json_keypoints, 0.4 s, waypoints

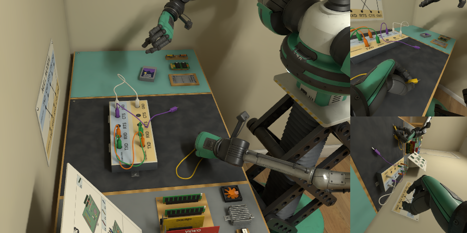R 476 -344 1021, 82 -3 -57, 3 100 -1, 14, tips 15 27 124, 15 68 126, 6 43 74, -10 40 66, -21 39 59. L 365 -2 836, -49 -47 -73, -70 72 0, 1, tips 16 -34 125, 16 -56 126, 6 -43 74, -10 -40 66, -21 -39 59. Base. Camera 842 733 1629, -33 -71 -63, -93 37 7
{"right": {"points": [378.0, -340.5, 1089.7, 475.6, -360.8, 1020.8, 476.6, -327.0, 1020.5], "thumb": [14.8, 26.6, 124.2], "index": [15.1, 67.9, 125.7], "middle": [5.9, 43.0, 73.7], "ring": [-9.9, 40.1, 65.7], "little": [-21.2, 39.3, 59.4]}, "left": {"points": [423.6, 54.9, 923.3, 357.4, 5.6, 835.6, 371.7, -9.2, 835.6], "thumb": [16.2, -34.1, 125.0], "index": [16.0, -56.2, 126.2], "middle": [6.1, -43.2, 73.8], "ring": [-9.8, -40.2, 65.5], "little": [-21.4, -39.2, 59.4]}, "base": [0.0, 0.0, 0.000]}

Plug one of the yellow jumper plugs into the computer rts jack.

{"right": {"points": [378.0, -340.5, 1089.6, 475.6, -360.8, 1020.7, 476.6, -327.1, 1020.5], "thumb": [14.0, 26.4, 124.0], "index": [14.7, 68.0, 125.7], "middle": [6.2, 43.2, 73.3], "ring": [-10.0, 40.2, 65.7], "little": [-21.2, 39.3, 59.1]}, "left": {"points": [423.7, 53.5, 931.5, 357.6, 4.3, 843.8, 371.5, -10.1, 843.6], "thumb": [18.2, -62.1, 112.0], "index": [21.0, -29.2, 112.2], "middle": [6.1, -43.3, 69.1], "ring": [-9.8, -40.2, 60.9], "little": [-20.0, -39.3, 55.2]}}
